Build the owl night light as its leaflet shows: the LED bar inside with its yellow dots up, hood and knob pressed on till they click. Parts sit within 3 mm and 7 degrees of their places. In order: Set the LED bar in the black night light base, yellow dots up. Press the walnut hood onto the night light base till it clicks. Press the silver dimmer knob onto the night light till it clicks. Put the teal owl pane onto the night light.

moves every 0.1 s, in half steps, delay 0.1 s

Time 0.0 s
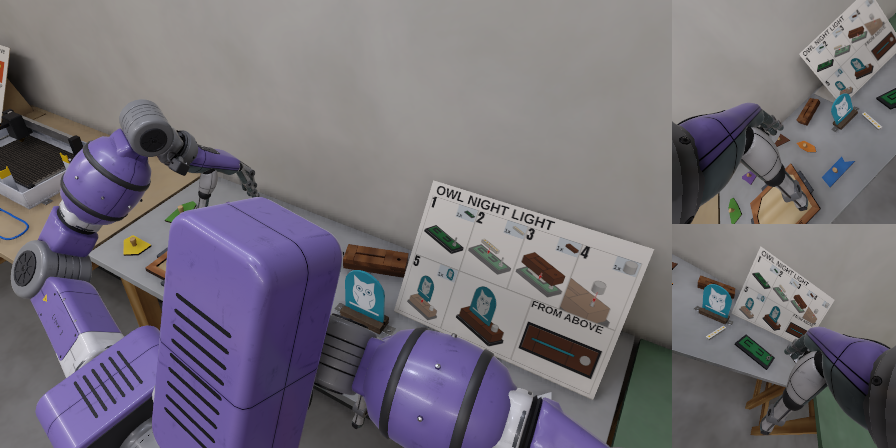C539 R515663358500600500573500569096t515488623i521606624m504606625r487607622e560618298 L446647448500600500427500431096t515512623i521394624m504394625r487393622e380650407

hold
B500501495
B500505483
B499511467
B499516451
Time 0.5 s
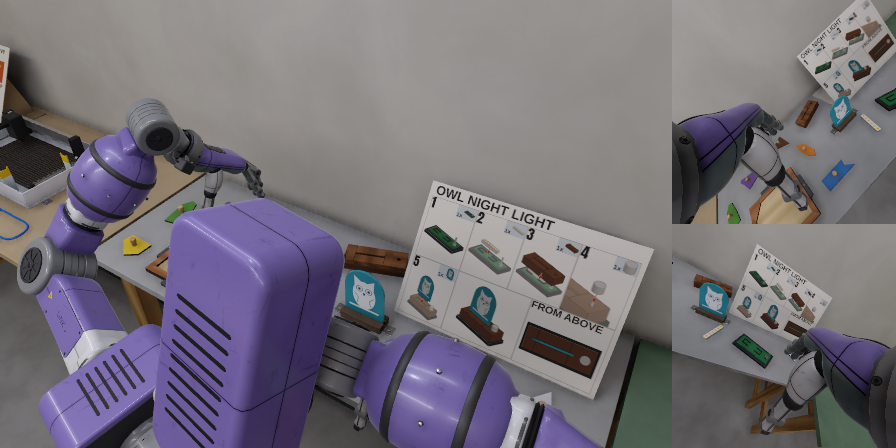C539 R516663356500600500575500566096t515488623i521606624m504606625r487607622e559618297 L450647449500600500425500434096t515512623i521394624m504394625r487393622e382650409

B500519440
B500521432
B500521432
B500521433
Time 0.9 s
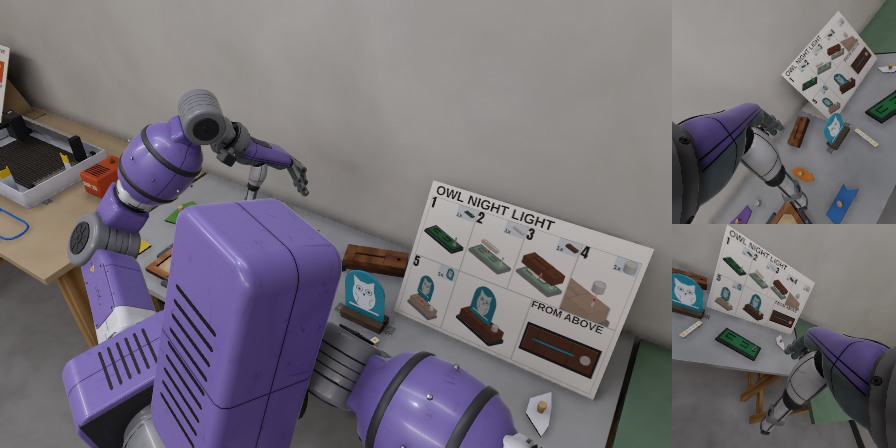C539 R520663350500600500586500552096t515488623i521606624m504606625r487607622e552618284 L471647453500600500414500448096t515512623i521394624m504394625r487393622e396650424

B500518440
B499514452
B499509469
B500505485
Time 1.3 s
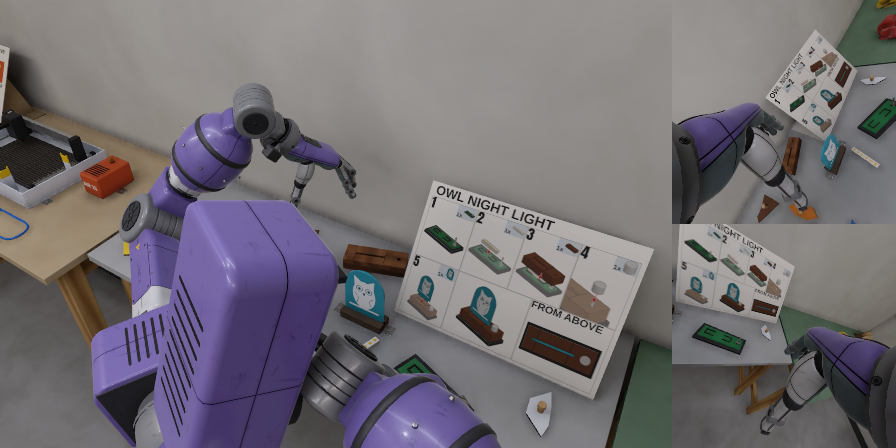C539 R522664343500600500593500537096t515488623i521606624m504606625r487607622e542618272 L491648452500600500407500463096t515512623i521394624m504394625r487393622e414650437

hold
hold
hold
hold
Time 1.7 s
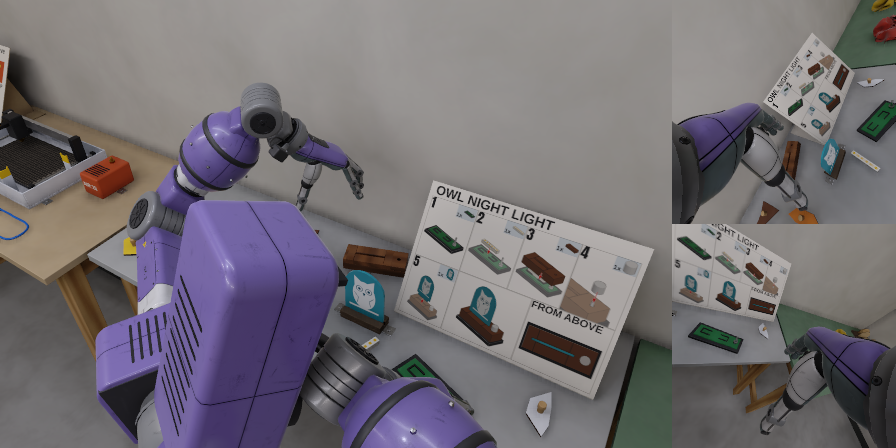C539 R523663342500600500593500536096t515488623i521606624m504606625r487607622e541618270 L493647452500600500407500464096t515512623i521394624m504394625r487393622e417650439

hold
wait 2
Li501500500r500505501
Lm501500500r500528499
Li502500500m502500500r501560478
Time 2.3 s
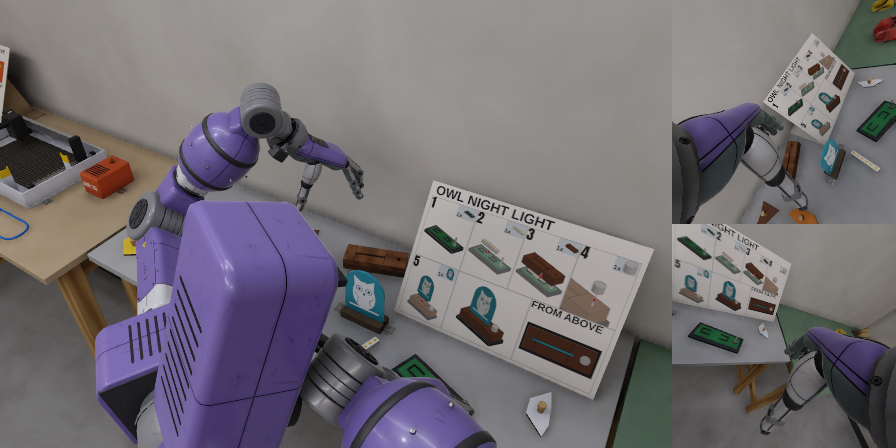C539 R522663342500600500593500536096t515488623i521606624m504606625r487607622e541618270 L493647452500600500407500464096t515512623i521394624m504394625r487394622e417650439

Lr502558452
Lr504533448
Lr502508471
Lr500501491
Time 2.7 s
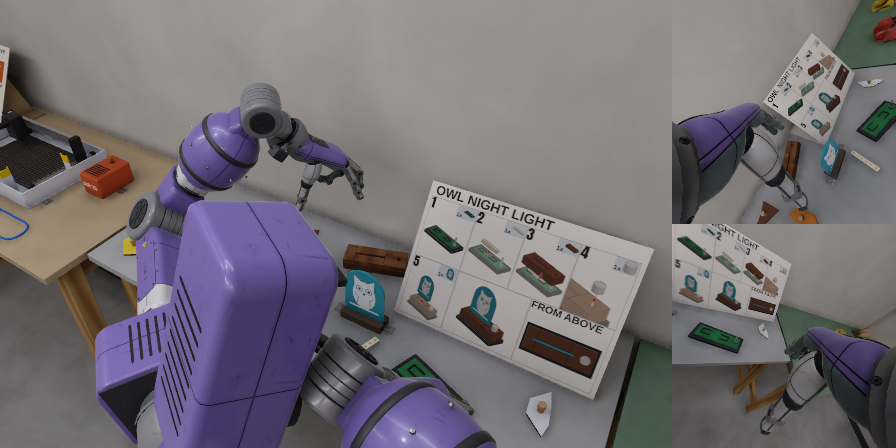C539 R522663342500600500593500536096t515488623i521606624m504606625r487607622e541618270 L493647452500600500407500464096t515512623i523394624m506394625r490460578e417650439

Lr500500496
L501504498500504500500t500496501i501507501m500504500
L502518492502514501500t500490501i501513501m500510500
L502536483504526502500t500489501i500514501m500512500
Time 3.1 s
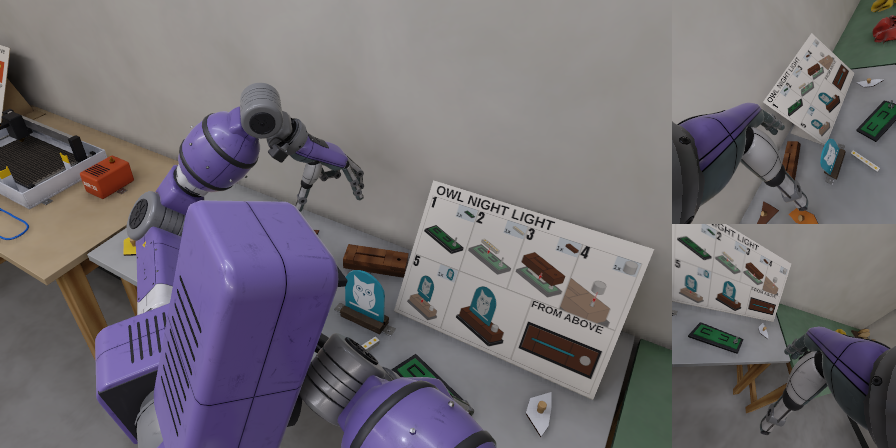C539 R522663342500600500593500536096t515488623i521606624m504606625r487607622e541618270 L493648452500600500406500465096t515511623i523396625m506395625r490460567e417650439

L505556473504538500500t500487500i500512500m500512500
L508574462504548500500t500488500i500511500m500512500
L510588454506554501500t500487500i500511500m500512500
L513594448506554501500t500487500i500511500m500512500
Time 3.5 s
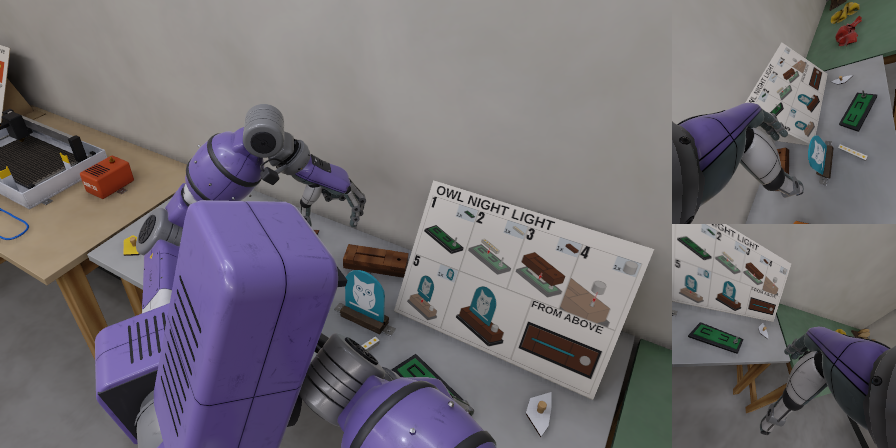C539 R522663342500600500593500536096t515488623i521606624m504606625r487607622e541618270 L494659447500600504400500491069t515496624i524414626m506410625r490460566e418663440

L516596446505550498500t500488500i500512500m500512500
L518594446505548498500t500490500i500505500m500512500
L520594447505548498500t500492500i500506500m500505500
L524594449505550498500t500498500m500505500
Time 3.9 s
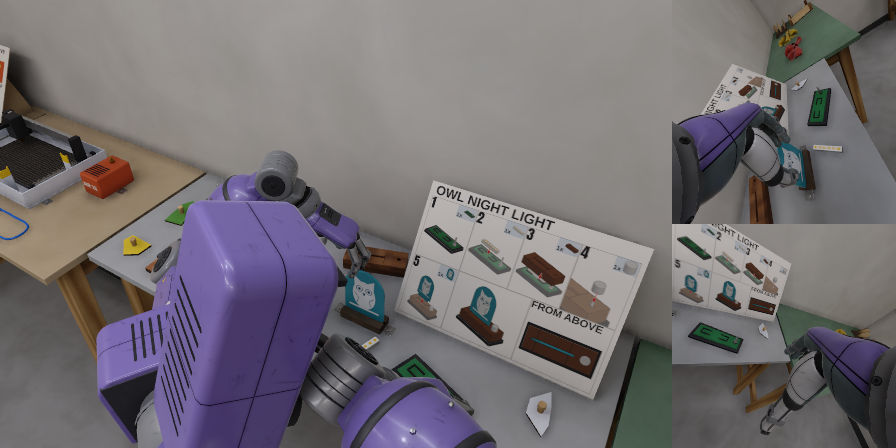C539 R522663342500600500593500536096t515488623i521606624m504606625r487607622e541618270 L498679436503600508404500529040t515481624i524427626m506426625r490460566e421681438

L530594455505554498500t500497500
L532590463504556496500t500495499i500503499m500504499r500500499
L533582474503552495500t500499500i500501500m501501500
L530568486502542496500t500499500
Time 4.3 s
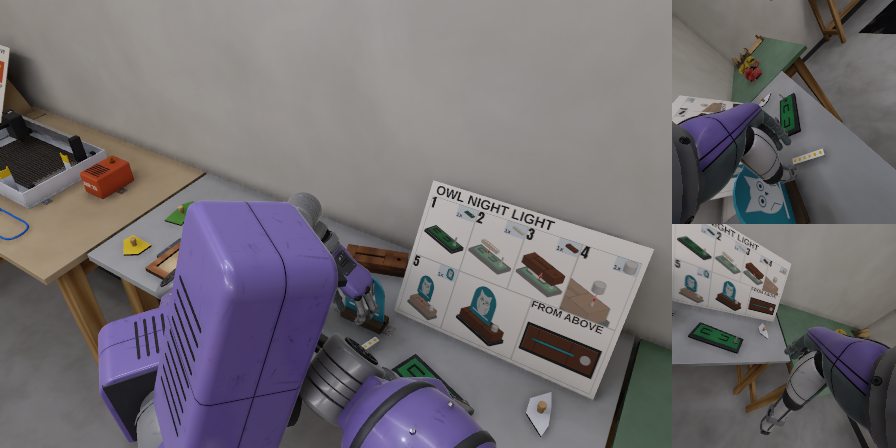C539 R522663342500600500593500536096t515488623i521606624m504606625r487607622e541618270 L504699426508599511423500563031t515476624i524431625m506431625r490460566e422691434

L519550494501526498500i500499500
L508534497501512498500r500500501
L503516499
hold
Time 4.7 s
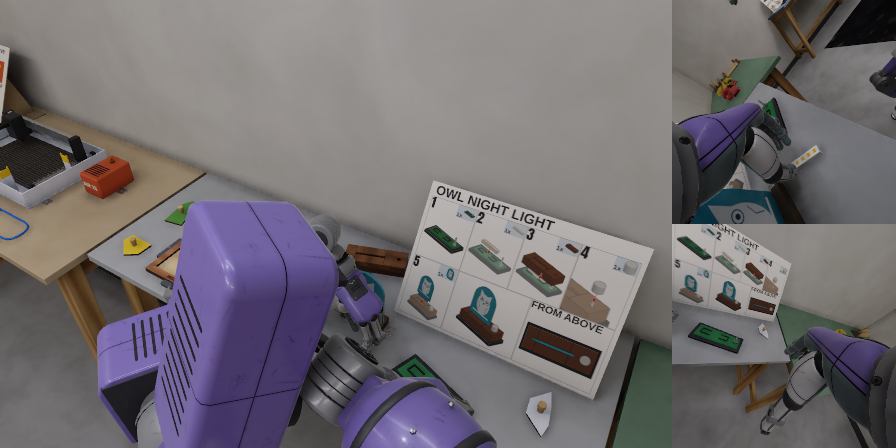C539 R523663342500600500593500536096t515488623i521606624m504606625r487607622e541618270 L508711424512599509438500579030t515475624i524431625m507431625r490460566e425694433

hold
hold
hold
L500518500
L500536500502500501500t500498500i500502500m500503500
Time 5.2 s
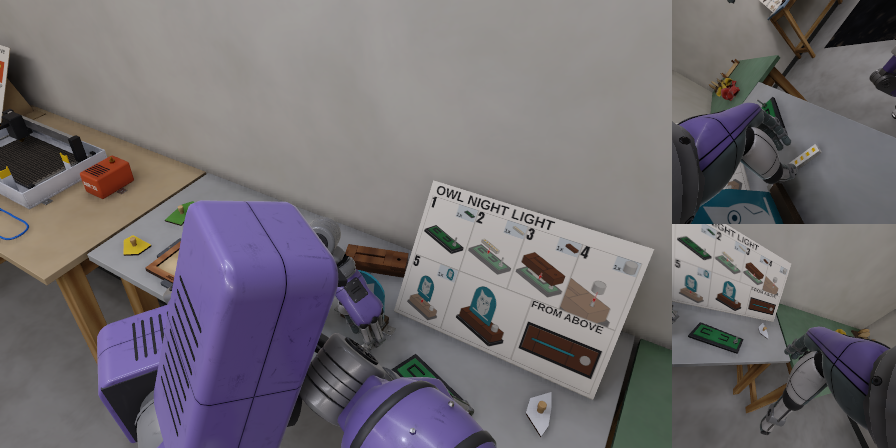C539 R522663342500600500593500536096t515488623i521606624m504606625r487607622e541618270 L508712424512599510438500579030t515475624i524431625m507431625r490460566e425695433

L500542500t500495500i500504500m500505500
L500538500i500504500m500505500
L500524500t500496500i500504500m500505500
Lt500496500i500504500m500505500
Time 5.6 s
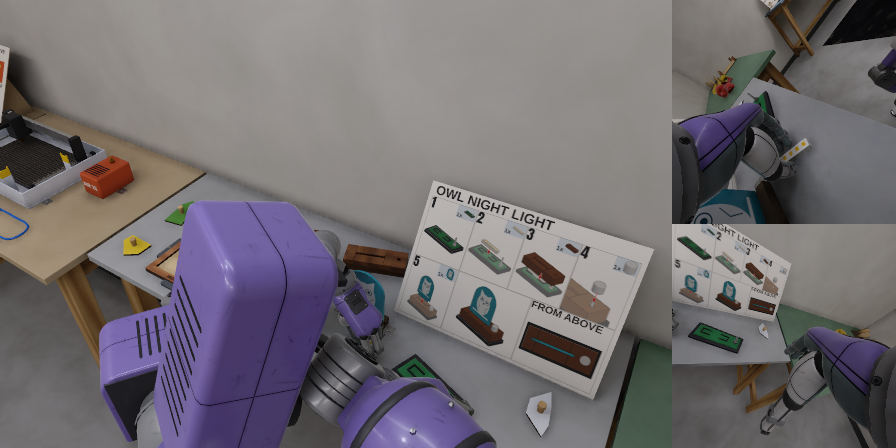C539 R522663342500600500593500536096t515488623i521606624m504606625r487607622e541618270 L508720424512599510438500579021t515471624i524435625m507435625r490460566e423698431

Li500504500m500505500
Lt500496500i500505500m500506500
Lt500496500i500505500m500506500
Lt500501500i500505500m500501500
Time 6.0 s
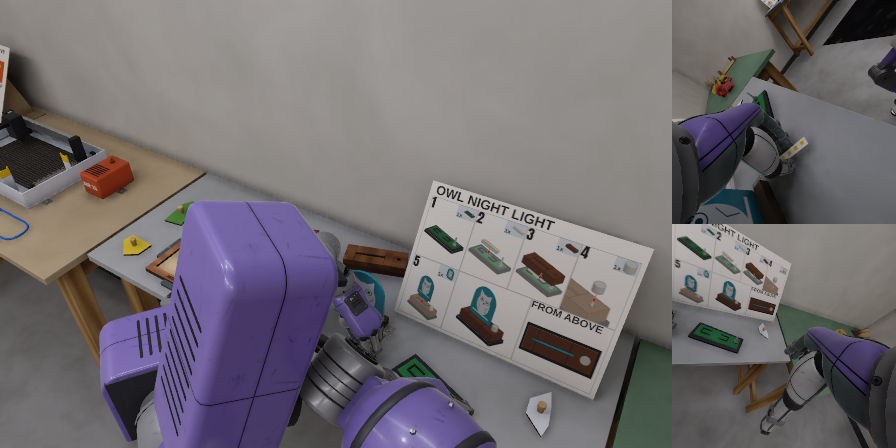C539 R522663342500600500593500536096t515488623i521606624m504606625r487607622e541618270 L508720424512599510438499579013t515468624i524440625m507441626r490460566e423699431

Li500505500
Lt500493498i499501499m499504498r500500499
Lt501486496i499502498m499507497r500500497
Lt502482495i499504498m499508497
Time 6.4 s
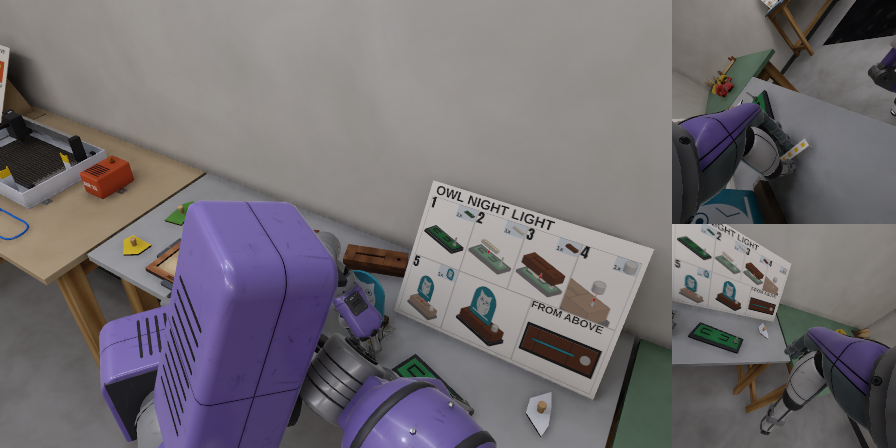C539 R522663342500600500593500536096t515488623i521606624m504606625r487607622e541618270 L508720424512599510438499579011t515468624i524442625m506443626r490460566e423699431

L500498500t501484495i499506498r500500497
L500482500500498500500t501486496i499507498r500500497
L503464499500494500500m500509496
L513456493500476500500r500500497
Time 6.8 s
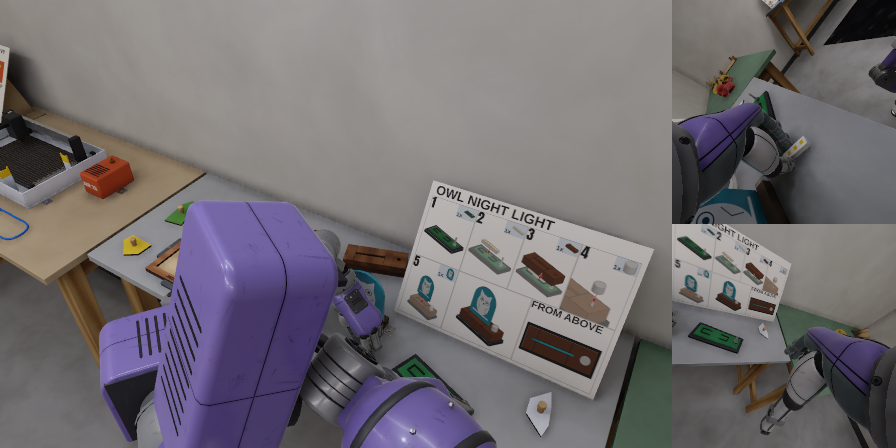C539 R522663342500600500593500536096t515488623i521606624m504606625r487607622e541618270 L508718424512599510437499578010t516466624i524441625m506443626r490460562e423698431

L525456486498456499500
L533468479498442499500r500499497
L540478473500434500500
L548486466500432500500e543500508
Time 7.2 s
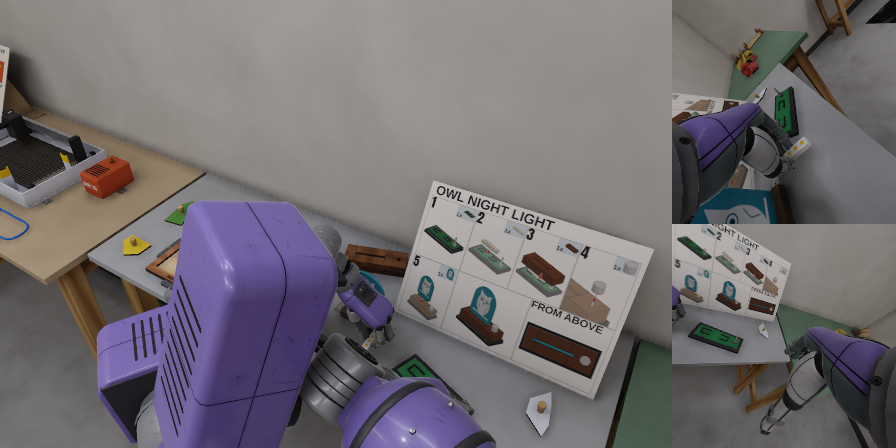C539 R522663342500600500593500536096t515488623i521606624m504606625r487607622e541618270 L514710421507599513415499552010t516467624i524442625m507443626r490459559e425695433

L552490464500432500500r500499498e568514503
L554492460499430497500e591526492
L554492460499428497500e610532482
L555494458501430498500e624528473
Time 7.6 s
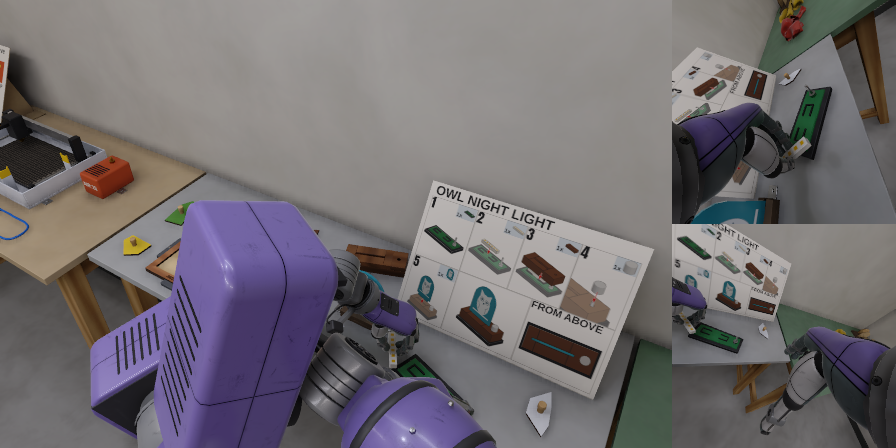C539 R522663342500600500593500536096t515488623i521606624m504606625r487607622e541618270 L524708413500599515400500503010t516467624i524442625m507443626r490458556e439697434

L555498458500432500500e623506475
L553506462500436500500e606488477
L546512467501444498500e586484476
L532522476501462498500e555492481
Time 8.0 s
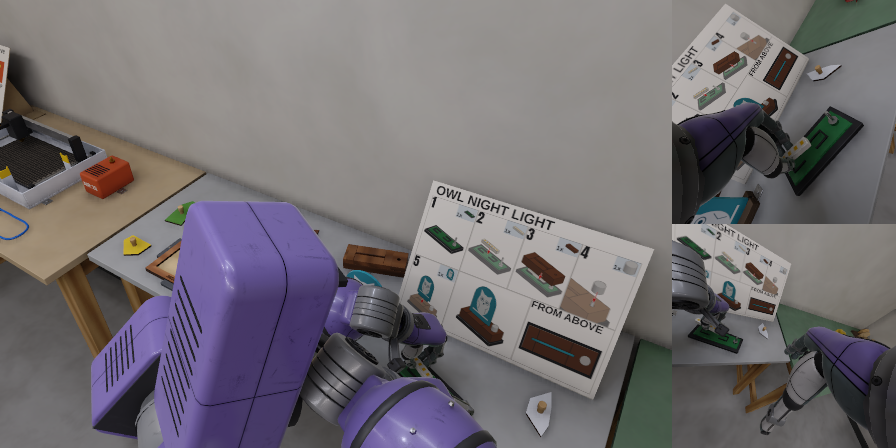C539 R523663342500600500593500536096t515488623i521606624m504606625r487607622e541618270 L536708405493599514410500456010t516467624i524442625m507443626r490458556e464699429

L518528487500478500500e526500489
L506518496
L501506498
hold
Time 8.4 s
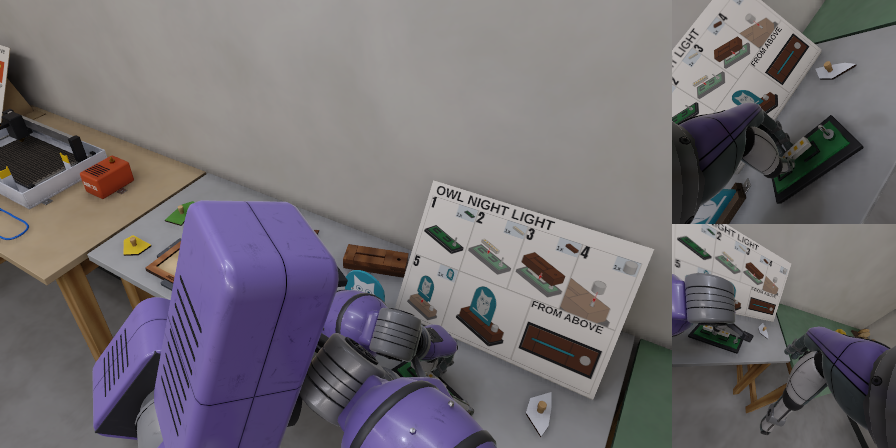C539 R522663342500600500593500536096t515488623i521606624m504606625r487607622e541618270 L539712402491599513418500443010t516467624i524442625m507443626r490458556e471698426

hold
hold
L501508498504504502500
L502516496505506503500
L502516496504504502500
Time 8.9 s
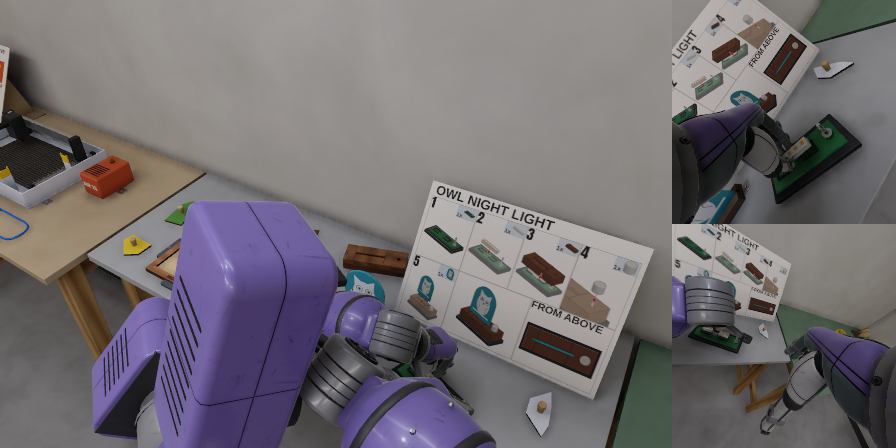C539 R522663342500600500593500536096t515488623i521606624m504606625r487607622e541618270 L539713402491598515417501445010t516467624i524442625m507443626r490458556e471698426

L501512498502502501500
L496508498
L495504497
L493506501
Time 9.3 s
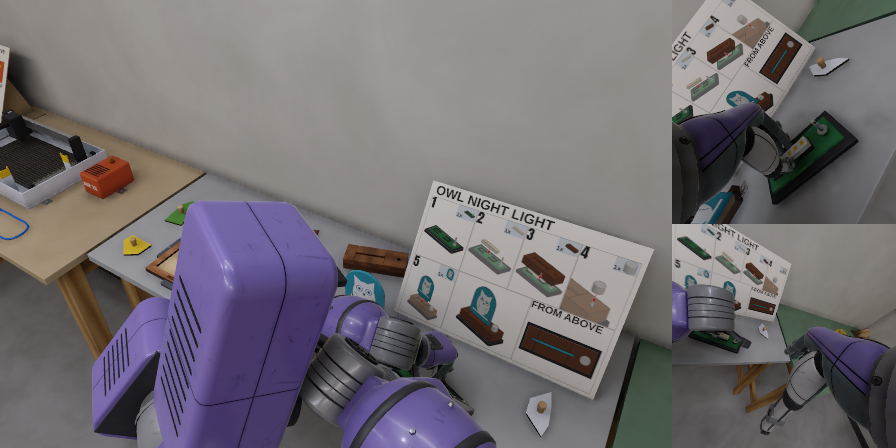C539 R522663342500600500593500536096t515488623i521606624m504606625r487607622e541618270 L539715402491598516416501446009t516467624i524442625m507443626r490458556e471699425

L494504504
L497502505
L503502504
L504502502
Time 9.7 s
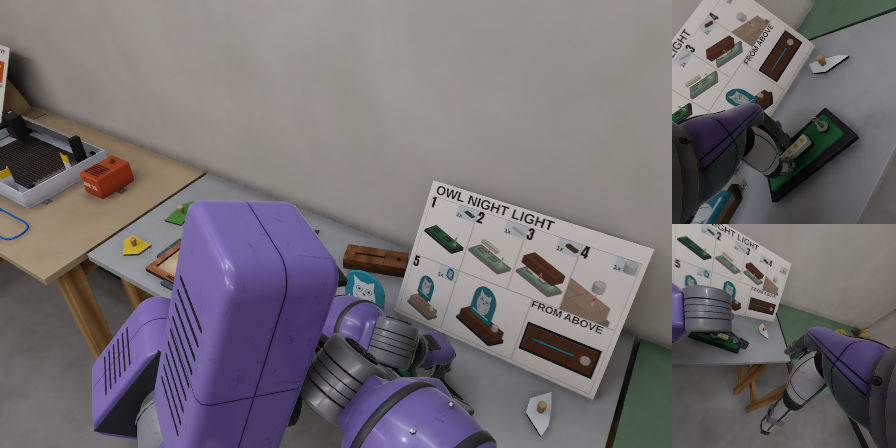C539 R522663342500600500593500536096t515488623i521606624m504606625r487607622e541618270 L538716402491598516416501446009t516467624i524442625m507443626r490458556e469699426

L501502498
Li499504498r500499499
hold
L501502498
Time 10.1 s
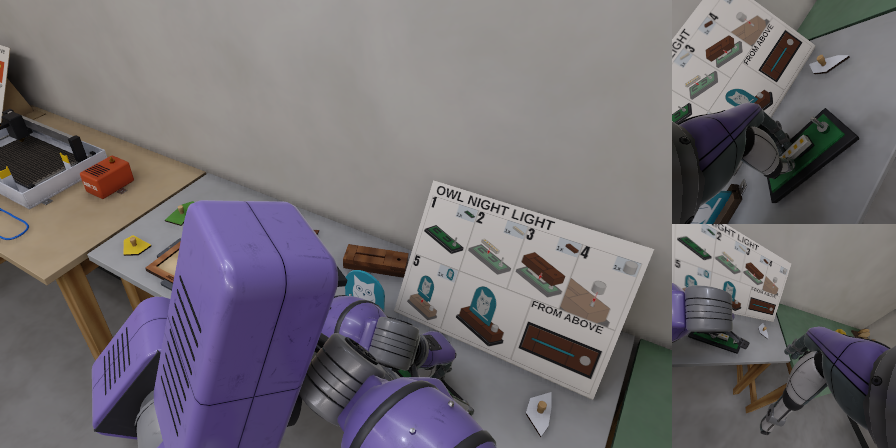C539 R522663342500600500593500536096t515488623i521606624m504606625r487607622e541618270 L538716402491598516416501446010t516467625i524442625m507443626r490457556e470699426

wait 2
L500500500t500489496i499504499m499506497
Lt500496499i500501500m500502499
Lt500501500i500499500m500499500
Lt500501500m500499500
L500500500t500502500i500498500m500498500
Lt500502500i500497500m500498500
Lt500505500i500493500m500493500r500501502
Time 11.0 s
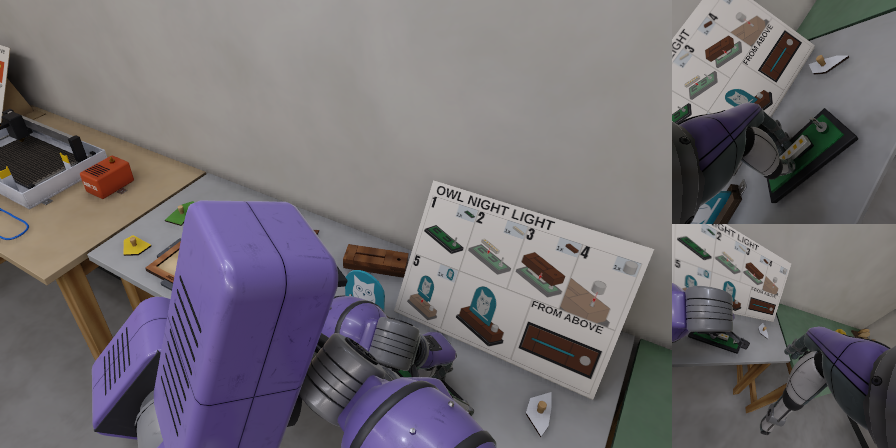C539 R522663342500600500593500536096t515488623i521606624m504606625r487607622e541618270 L538716402491598516416501446013t515469625i523441625m507441626r490457555e470699426

Li500492501m500492500r500501505
Lt500503500r500503506
Li500496501m499497500r500502507
Lt500494500i500501501m499505500r500501506
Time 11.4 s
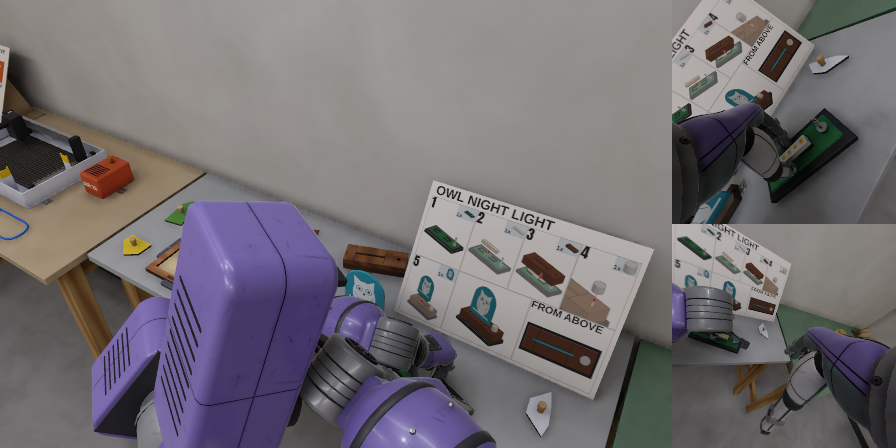C539 R522663342500600500593500536096t515488623i521606624m504606625r487607622e541618270 L538716402491598516416501446025t515474625i523434625m507433626r490459560e470699426

Lt500493499i500504500m499506499
Lt500493500i500505500m500506500
Lt500495500i500507500m500506500r500500501
Lt500501500i500506500m500505500
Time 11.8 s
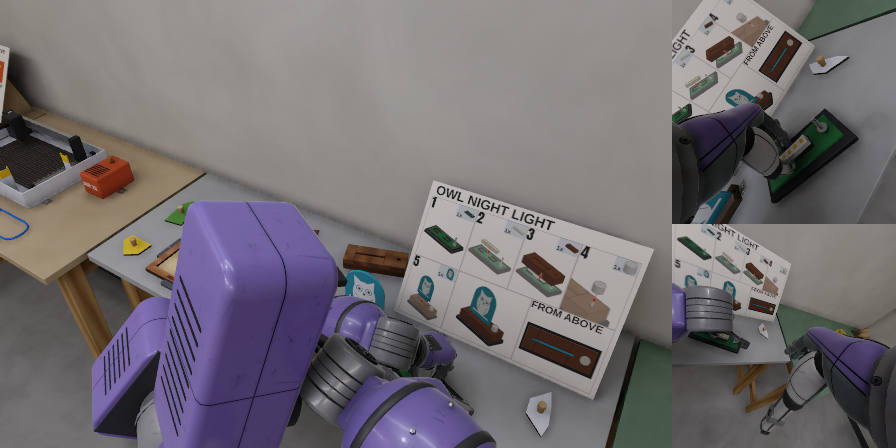C539 R522663342500600500593500536096t515488623i521606624m504606625r487607622e541618270 L539716402491598516416501446016t515468624i523436626m506438625r490460566e470699426

Li500506500m500506500
Li500507499m500501499
Li500507499
Lt500495499i500502499m500503499
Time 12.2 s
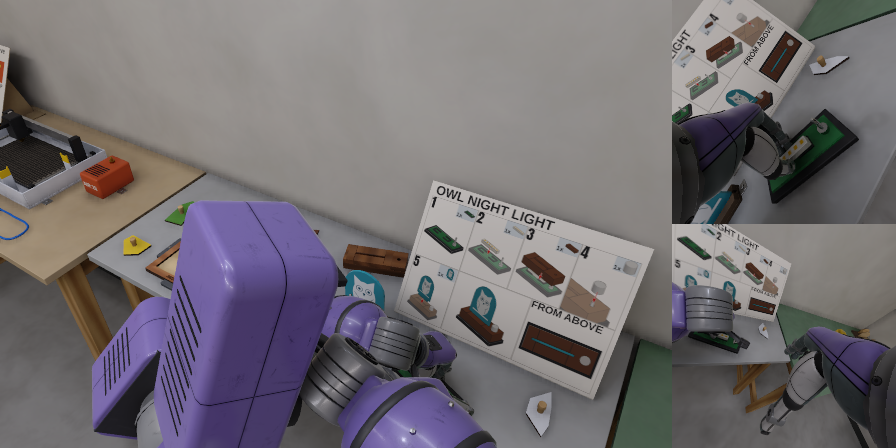C539 R522663342500600500593500536096t515488623i521606624m504606625r487607622e541618270 L539716402491598516416501446012t515470625i524442626m506443626r490460566e470699426

Lt501489497i499504498m500506498r500500498
Lt501484495i498506497m499508497r500500497
Li498508497
Lm499508497r500500497
